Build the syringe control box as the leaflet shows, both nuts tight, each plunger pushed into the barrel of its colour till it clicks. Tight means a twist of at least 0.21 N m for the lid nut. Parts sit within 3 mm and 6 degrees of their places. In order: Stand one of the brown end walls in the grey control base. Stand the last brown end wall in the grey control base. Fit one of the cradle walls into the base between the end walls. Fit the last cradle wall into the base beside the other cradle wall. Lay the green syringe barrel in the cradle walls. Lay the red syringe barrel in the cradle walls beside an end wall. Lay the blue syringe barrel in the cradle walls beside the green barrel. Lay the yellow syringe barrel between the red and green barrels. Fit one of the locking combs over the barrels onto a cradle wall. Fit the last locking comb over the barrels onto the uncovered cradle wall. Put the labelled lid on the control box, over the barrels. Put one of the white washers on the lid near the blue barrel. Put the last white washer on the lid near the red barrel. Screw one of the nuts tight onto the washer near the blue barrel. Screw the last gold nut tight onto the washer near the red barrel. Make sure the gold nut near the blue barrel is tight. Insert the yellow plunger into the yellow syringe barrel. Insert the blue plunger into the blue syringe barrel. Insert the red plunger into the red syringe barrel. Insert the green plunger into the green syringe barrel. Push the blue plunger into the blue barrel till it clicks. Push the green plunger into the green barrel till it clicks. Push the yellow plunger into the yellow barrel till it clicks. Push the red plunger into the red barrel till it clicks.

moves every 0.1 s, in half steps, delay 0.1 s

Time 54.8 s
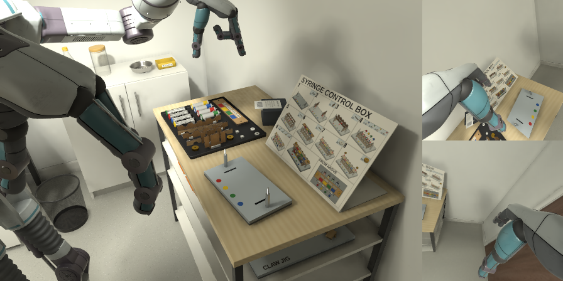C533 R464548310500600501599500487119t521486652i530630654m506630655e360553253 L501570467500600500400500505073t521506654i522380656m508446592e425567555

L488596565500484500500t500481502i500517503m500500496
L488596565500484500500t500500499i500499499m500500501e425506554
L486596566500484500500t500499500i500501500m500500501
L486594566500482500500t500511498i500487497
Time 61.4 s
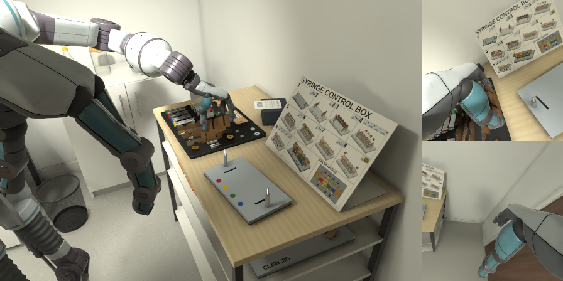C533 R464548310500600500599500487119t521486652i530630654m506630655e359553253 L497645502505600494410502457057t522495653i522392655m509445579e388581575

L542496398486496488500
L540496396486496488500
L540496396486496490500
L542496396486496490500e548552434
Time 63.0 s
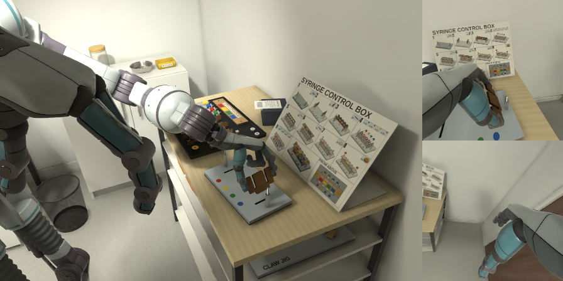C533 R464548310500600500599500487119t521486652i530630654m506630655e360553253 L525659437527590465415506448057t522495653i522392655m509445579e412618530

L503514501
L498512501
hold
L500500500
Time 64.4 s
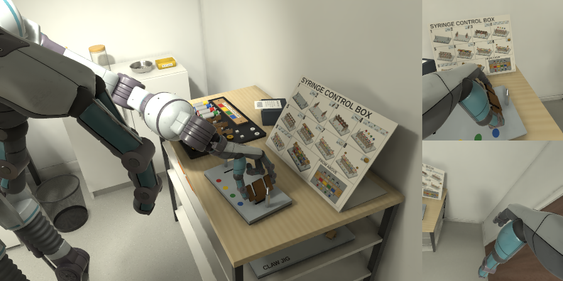C533 R464548310500600500599500487119t521486652i530630654m506630655e360553253 L524666437528590467415507447057t523495653i522392655m509445579e410621529

L500510500
L497506499
L497504499
L497502499501500502500
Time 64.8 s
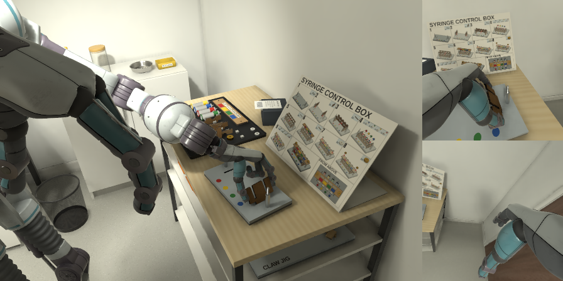C533 R464548310500600501599500487119t521486652i530630654m506630655e360553253 L524668437528590467415508447057t523495653i522392655m509445579e410621528

L497502499499500504500
L500502500496504508500
L504502501497506509500
L508500498509504514500
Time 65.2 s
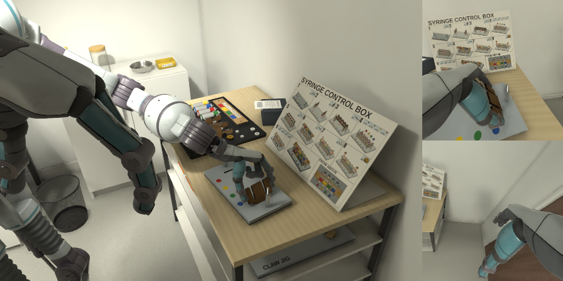C533 R464548310500600501599500487119t521486652i530630654m506630655e360553253 L524669437526591466415505448057t523495653i522392655m509445579e410621528

L508496491525500517500e548478467
L510496486532500519500
L511498484534500520500
L510500484534500520500
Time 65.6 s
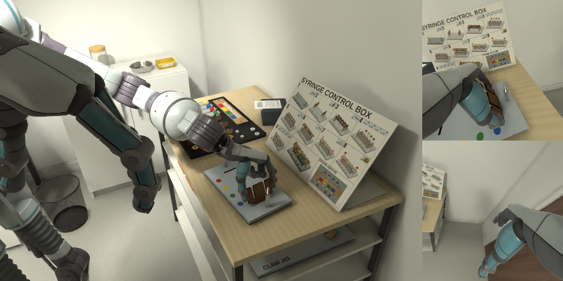C533 R464548310500600500599500486119t521486652i530630654m506630655e360553253 L525668436515596477414502450057t523495653i522392655m509445579e418617523

L510504484531500517500
L508508487525500513500
L505510490518500509500
L503510495510500505500
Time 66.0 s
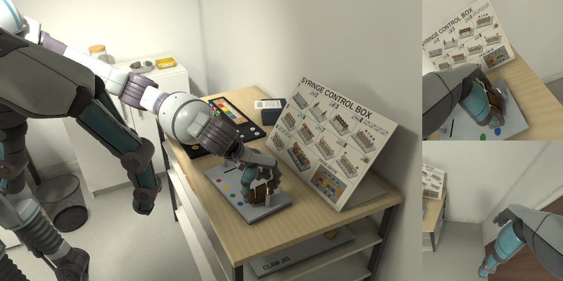C533 R464548310500600500599500487119t521486652i530630654m506630655e360553253 L526667434503600497413501450057t523495653i522392655m509445579e427614511

hold
hold
L501502502t501466497
L501496502499500498500
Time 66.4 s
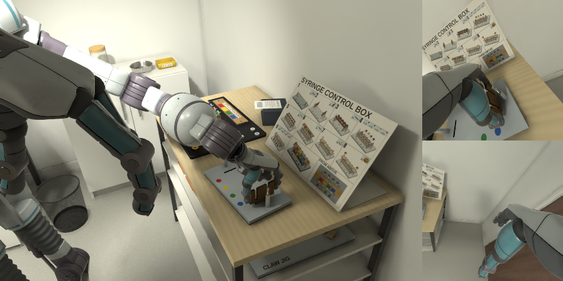C533 R463549310500600501599500487119t521486652i530630654m506630655e360553253 L526667433501600501413501450057t523495653i522392654m509445579e429613509

L499494503496498495500
L497494505493498492500
L496494506491500492500
L496498506491500492500
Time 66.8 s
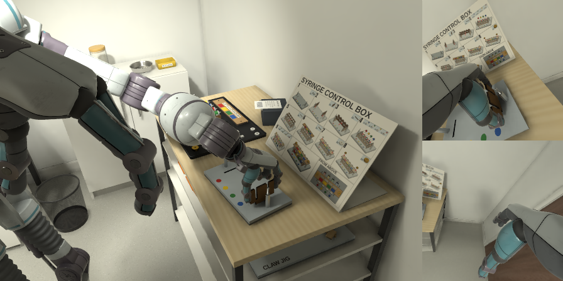C533 R464548310500600501599500487119t521486652i530630654m506630655e360553253 L527666434503600499414502449057t523495653i522392655m509445579e428614511

L497498505491500492500
L497500505491500492500e485502526
L497500505491500490500
L496500506489500493500
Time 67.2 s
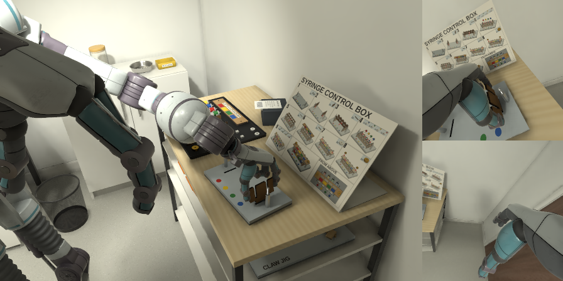C533 R464548310500600501599500487119t521486652i530630654m506630655e360553253 L526666434509599493414504450057t523495653i522392655m509445579e425615515

L495500504489500493500
L497498505491500490500
L496502506491500492500
L496500506489500493500
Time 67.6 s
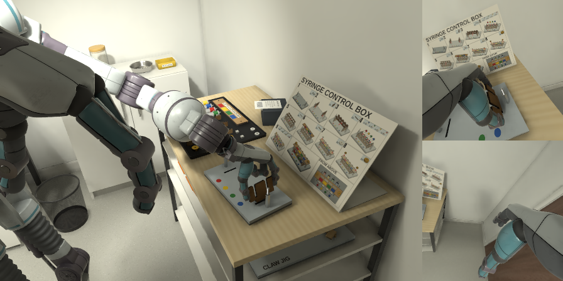C533 R464548310500600501599500487119t521486652i530630654m506630655e360553253 L526665435515598486414506449057t523495653i522392655m509445579e421616520

L497498505489500493500
L497500505491500492500
L495500504491500490500
L495500504491500490500
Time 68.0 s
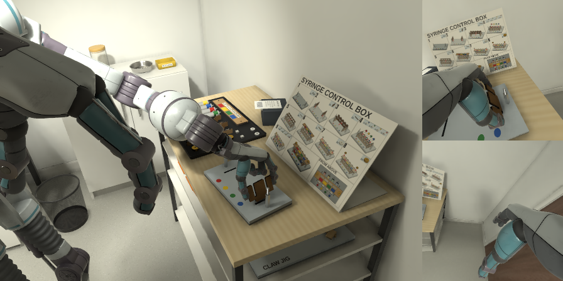C533 R464548310500600501599500487119t521486652i530630654m506630655e360553253 L525665436520596479414507449057t523495653i522392655m509445579e418617523

L497502505492500494500
L499500504494500496500
L501498502497500497500
L498502501497500497500
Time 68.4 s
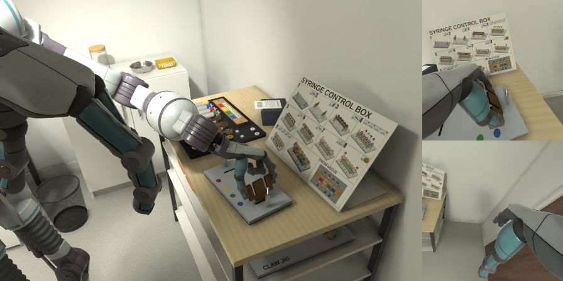C533 R464548310500600501599500487119t521486652i530630654m506630655e360553253 L525665437525593474415508448057t523495653i522392655m509445579e414618526

hold
L498502501
hold
hold
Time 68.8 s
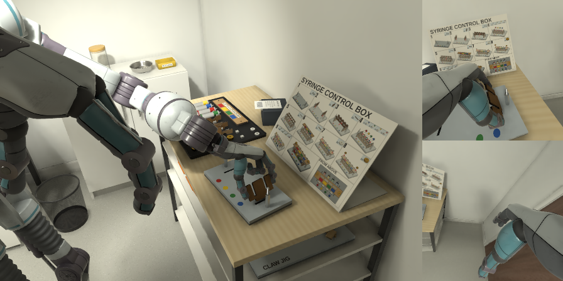C533 R464548310500600501599500487119t521486652i530630654m506630655e360553253 L525665437526593472415508448057t523495653i522392655m509445579e413619527

Lt500466497
hold
hold
L500504500498500501500
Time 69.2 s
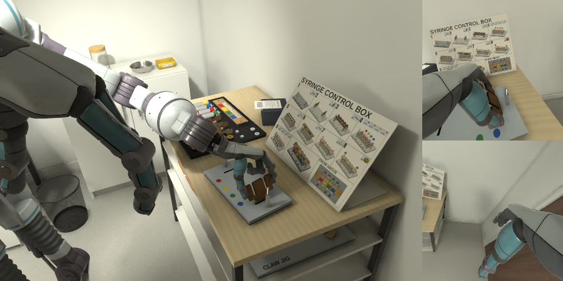C533 R464548310500600501599500487119t521486652i530630654m506630655e360553253 L525665437526593472415509448057t522495653i522392655m509445579e413619527

L499510503497500499500
L499514503495500497500e494500506
L499512503
L501508502
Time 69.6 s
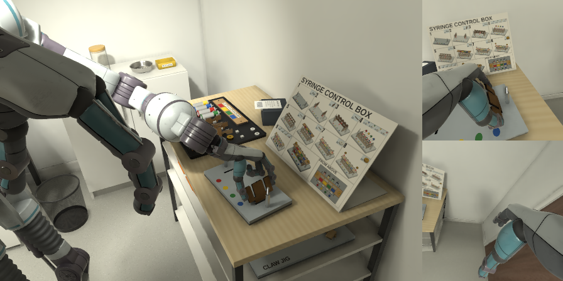C533 R464548310500600501599500487119t521486652i530630654m506630655e360553253 L524667437527592470415508448057t521495653i522392655m509445579e412619528

L500510500
L499508498
L497504499
L496502499498500501500
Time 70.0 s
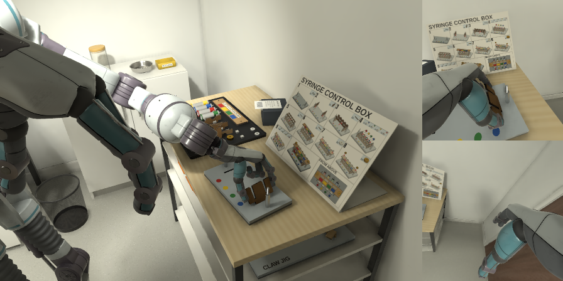C533 R464548310500600501599500487119t521486652i530630654m506630655e360553253 L524668437527591470415508448057t521495653i522392655m509445579e412619528

L496502499497502503500
L500504500496504508500
L503504501497504511500
L505500496509504514500
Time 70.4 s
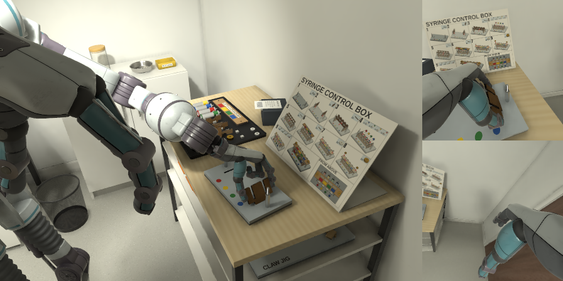C533 R464548310500600500599500487119t521486652i530630654m506630655e360553253 L524669437524592468414504449057t521495653i522392655m509445579e412619528

L508498491525502517500
L510496484533500518500
L511496484536500520500
L511498484534500520500e558476441
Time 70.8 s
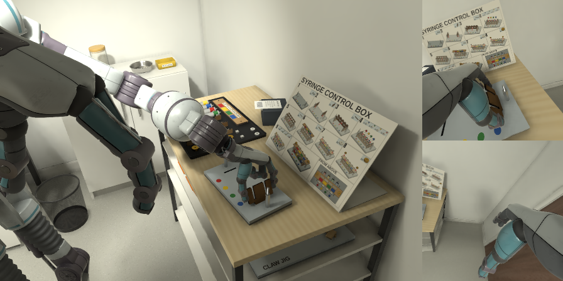C533 R464548310500600500599500487119t521486652i530630654m506630655e360553253 L525668436512598483413502450057t522495653i522392655m509445579e419616522

L510502484531500517500
L509502489523500513500
L506502492516500510500
L503500495510502505500
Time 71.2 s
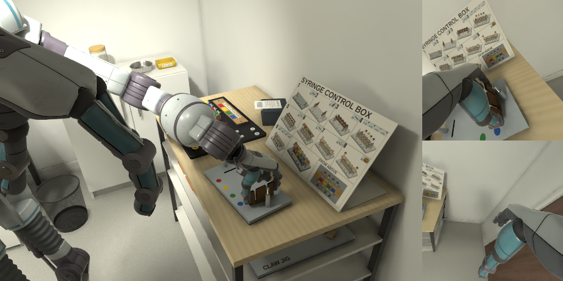C533 R464549310500600500599500487119t521486652i530630654m506630655e360554253 L527669434501600502413502450057t522495653i522392655m509445579e429613510

hold
L500500500t502466497i503534496
hold
hold
L500502500
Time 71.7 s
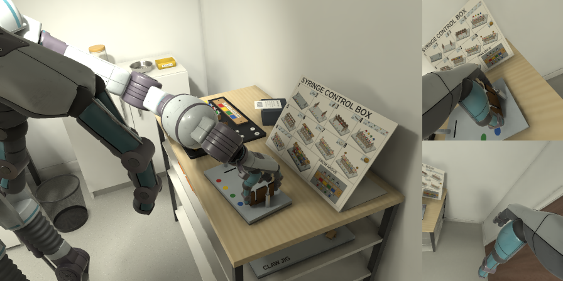C533 R464548310500600500599500487119t521486652i530630654m506630655e360553253 L526669433499600505413502451057t522495653i522392655m509445579e431612508

L500502500503500501500
L500502500
L500502500504500501500
L500502500
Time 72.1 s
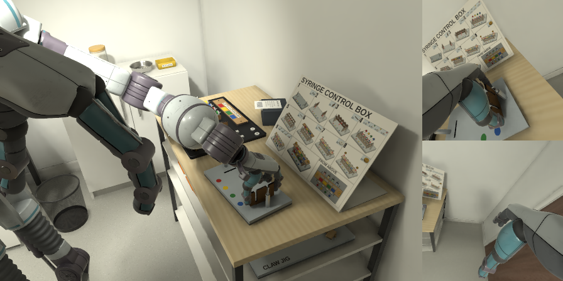C533 R464548310500600501599500487119t521486652i530630654m506630655e360553253 L527669433499600506413502451057t522495653i522392655m509445579e431612507

L499502498504500501500
L500504500
L500508500
hold
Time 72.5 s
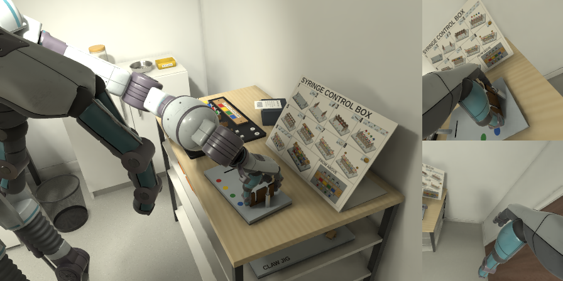C533 R464548310500600501599500487119t521486652i530630654m506630655e360553253 L527670433498600509413503451057t522495653i522392655m509445579e432612506

hold
hold
Lt500483500i501518500
Lt500501500i500501500
Li500499500
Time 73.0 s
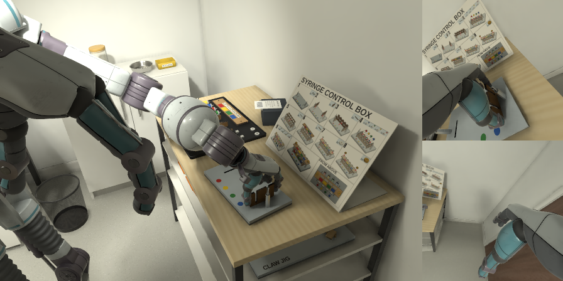C533 R464549310500600501599500487119t521486652i530630654m506630655e360554253 L527670433498600508413502451057t522495653i522392655m509445579e432612506

hold
Lt501500500i501500500
Lt500501500i500499500
Lt500504500i500495500m500500501
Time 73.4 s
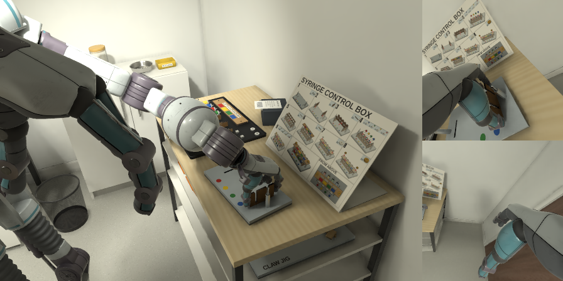C533 R464548310500600501599500487119t521486652i530630654m506630655e360554253 L526670433498600509413503451060t523498653i522389654m509445579e431612506

Lt499507500i499491500m500501506
Lt499507500i500491500m500500507
Lt499504500i500495500m500500507
Lt500501500m500500507
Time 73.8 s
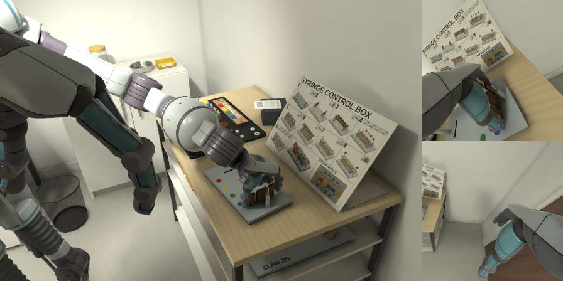C533 R464548310500600501599500487119t521486652i530630654m506630655e360553253 L526670433498600509413503451071t522504653i521380654m509445584e431612506

Lt500499500m500501506
Lm500501505
Lm500500503
hold
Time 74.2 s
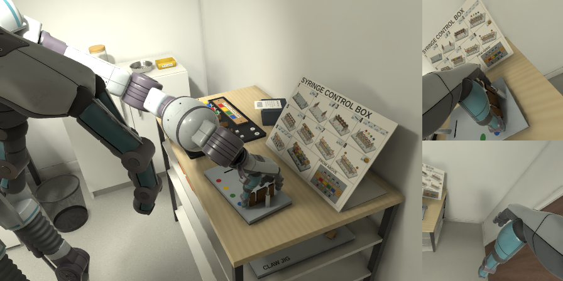C533 R464548310500600501599500487119t521486652i530630654m506630655e360553253 L526670433498600509413503451072t522505653i522379654m509446591e431612506

hold
L500488500
L500476500
L500458500
L500444500e511478509
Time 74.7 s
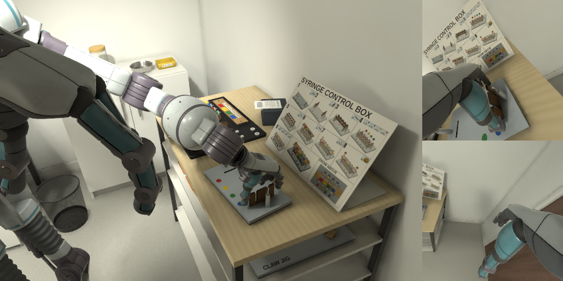C533 R464548310500600501599500487119t521486652i530630654m506630655e360554253 L527668433499600509413503451072t522505653i522379654m509446593e432611506

L498422507e516470516
L493410517e513468525
L478430549498500501500e493478555
L466458583498502501500e472484587
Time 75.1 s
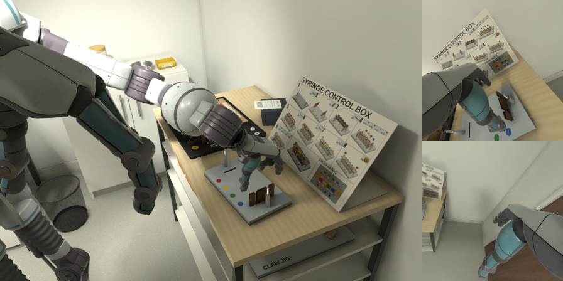C533 R464548310500600501599500487119t521486652i530630654m506630655e360553253 L526653435499600509413503451072t522505653i522379655m509446593e434606510

L455486605e452490604
L454496610498502501500e445488607
L454500610496504501500e436482607
L454504610e433478604
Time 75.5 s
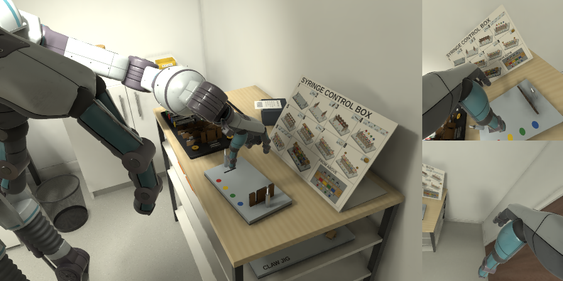C533 R464548310500600501599500487119t521486652i530630654m506630655e360553253 L518647454500600507412503452072t522505653i522379655m509446593e426603530

L453502608497502503500e430470601
L453504608497502503500e429464597
L454502610498504501500e426456594
L454502610498504501500e422450591
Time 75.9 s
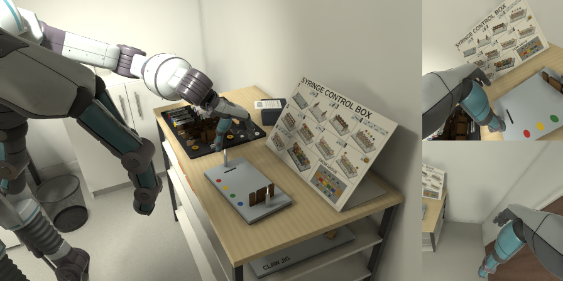C533 R464548310500600501599500487119t521486652i530630654m506630655e359553253 L508647477499600505411502454072t522505653i522379655m509446593e411597551

L453500608e421440587
L453502608496502501500
L455502607496502501500
L455502607496504501500
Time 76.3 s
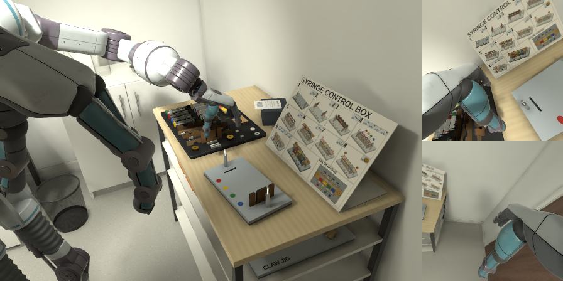C533 R464548310500600501599500487119t521486652i530630654m506630655e359553253 L499648500500600504410501456072t522505653i522379655m509446593e395585570

L455502605
L457506600498502501500
L468520576497502499500
L480536549
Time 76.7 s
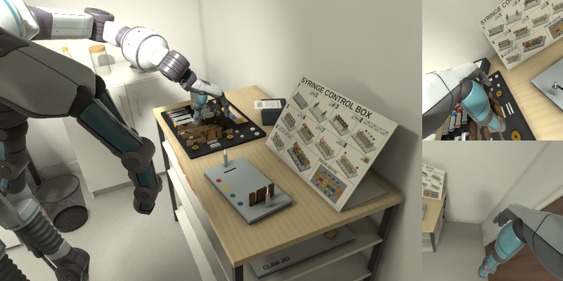C533 R464548310500600501599500487119t521486652i530630654m506630655e360553253 L489648522499600502409501458072t522505653i522379655m509446593e379568583

L490538522
L499526509
L502514499
L499510498
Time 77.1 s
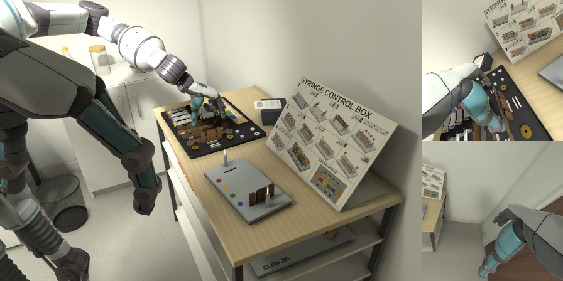C533 R464548310500600501599500487119t521486652i530630654m506630655e360553253 L487655528500600502409501459072t522505653i522379655m509446593e375564585

hold
hold
hold
hold
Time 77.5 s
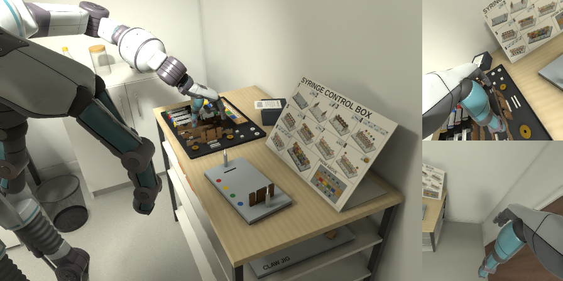C533 R464548310500600501599500487119t521486652i530630654m506630655e360553253 L486656528500600502409501459072t522505653i522379655m509446593e375565585

L503512497
L506526492
L505540490498502501500
L504548492e511524490
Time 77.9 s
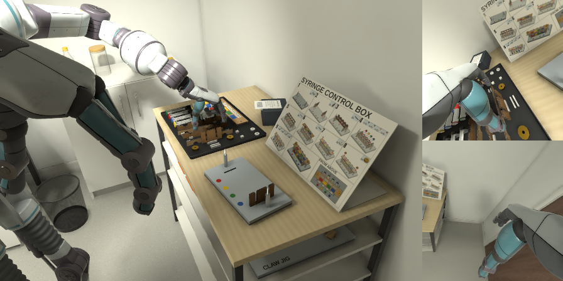C533 R464548310500600501599500487119t521486652i530630654m506630655e360553253 L487660527500600501409501459072t522505653i522379655m509446593e376567584

L503548497
L502540499
L499530498
L498520501
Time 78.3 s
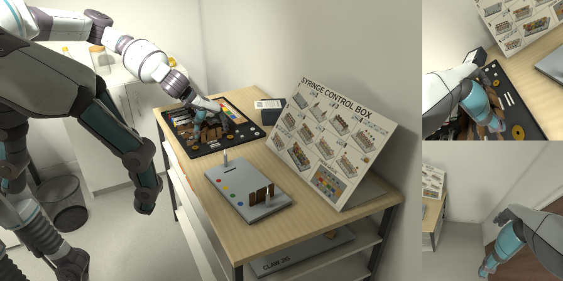C533 R464548310500600500599500487119t521486652i530630654m506630655e360554253 L488669527500600501408500460072t522505653i522379655m509446593e378572582

L500510500
hold
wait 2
Lt500495500i500504500
Lt500494500i500506500
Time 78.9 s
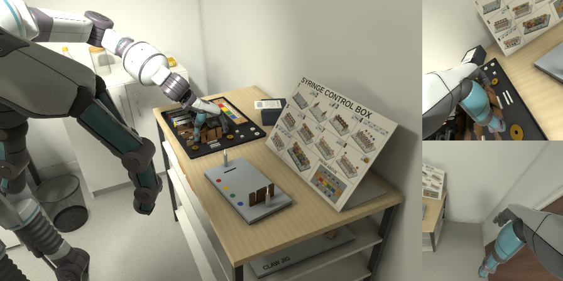C533 R464548310500600501599500487119t521486652i530630654m506630655e360553253 L488671526500600501408500460072t522505653i522379655m509446593e378574582

Lt500494500
Lt500494500i500505500
Lt500494500i500505500
Lt500494500i500505500
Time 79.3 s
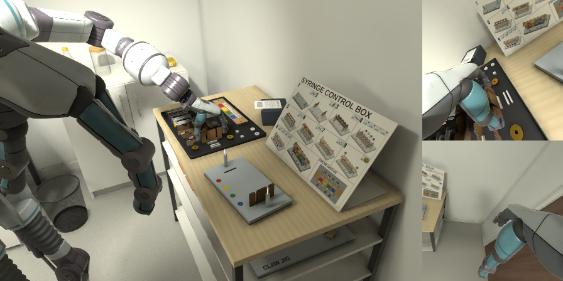C533 R464548310500600501599500487119t521486652i530630654m506630655e360554253 L488671526500600501408500460061t522497653i522386655m509446593e378574582

Lt500498500i500501500
Lt500487501i500513501m500500498
Lt501475499i502525500m500501496
Lt502466497i503534498
Lm500500496
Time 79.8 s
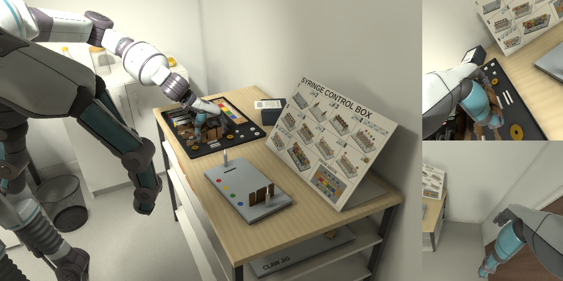C533 R464548310500600501599500487119t521486652i530630654m506630655e360554253 L488671526500600501408500460056t522494653i522389655m509446590e378574582

Lt501466497i503534497m500500496
Lm500500496
Lm500500496
hold
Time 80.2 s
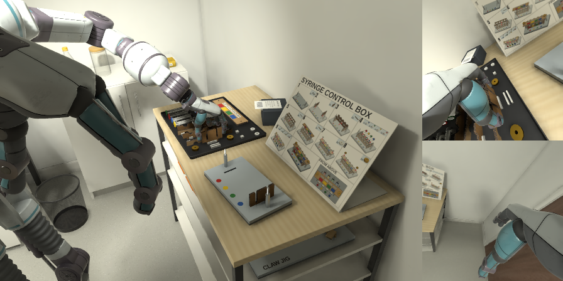C533 R464548310500600501599500487119t521486652i530630654m506630655e360554253 L488671526500600501408500460055t521493653i522390655m509446585e378574582

L500494500m500500496
L500486500
L500474500m500500497
L500468500m500499498
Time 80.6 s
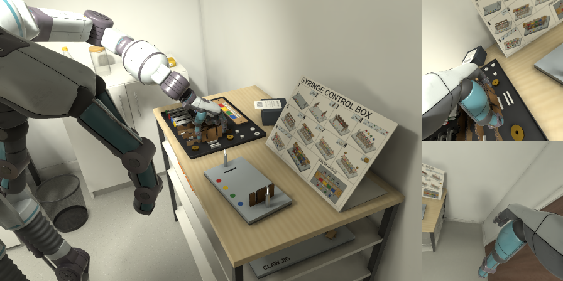C533 R464548310500600501599500487119t521486652i530630654m506630655e360554253 L488669526500600501408500460055t521493653i522390655m509446581e378573582

L500454500
L498436501501500502500m500498498
L504420488503500503500
L512414467508498504500
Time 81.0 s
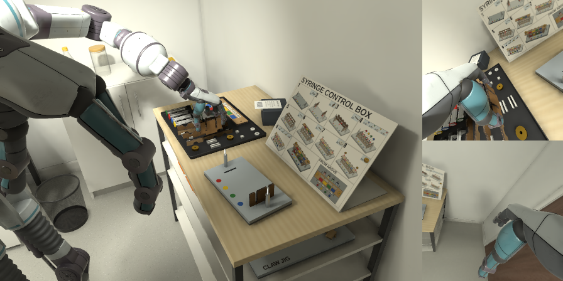C533 R464548310500600501599500487119t521486652i530630654m506630655e360554253 L487657527500600501409500460056t521493653i522390655m509444579e377568584

L519432437513498506500
L529460410519496506500e579578447
L536484393524496509500e603600422
L540492386524496509500e612600404
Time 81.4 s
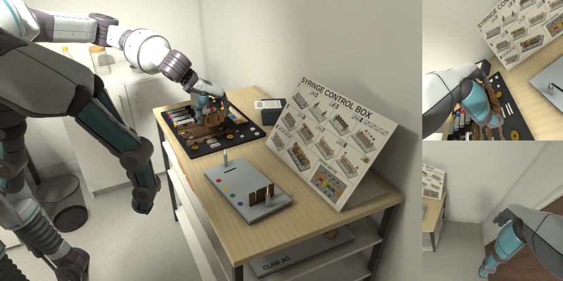C533 R463548310500600500599500487119t521486652i530630654m506630655e360554253 L492645513496599511409501458056t521493653i522390655m509444578e385574579

L538494384526496508500e612588392
L536494385526494508500e611572383
L536494385526494508500e609558376
L536496385525496506500t503466496e604544373
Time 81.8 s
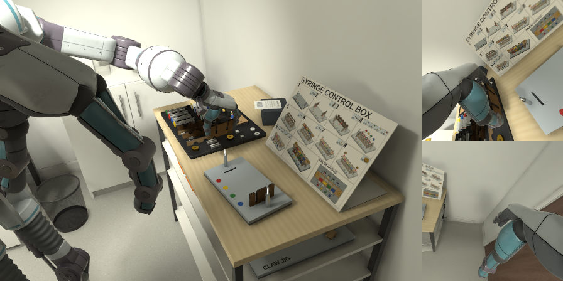C533 R464548310500600500599500486119t521486652i530630654m506630655e360553253 L499644490489596527411503454056t521493653i522390655m509444578e408592558

L533510395523496507500e587534381
L528530413521498506500e565528397
L519548441514498504500e535526427
L508560472e508526461
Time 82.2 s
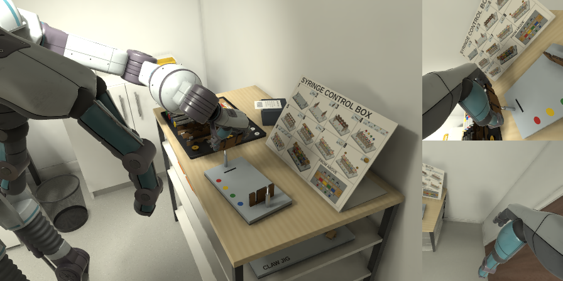C533 R464549310500600500599500486119t521486652i530630654m506630655e360553253 L505647471484590541412506453056t522493653i522389655m509444578e425600534

L501564496e491524486
L497562503e488520496
L500548500499502498500
L499534498
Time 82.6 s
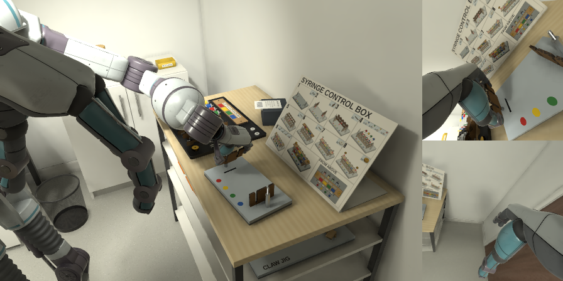C533 R464548310500600500599500487119t521486652i530630654m506630655e360553253 L506660469483589542412506453056t522493653i522389655m509444578e426605528

L499520498
L500512500
hold
hold
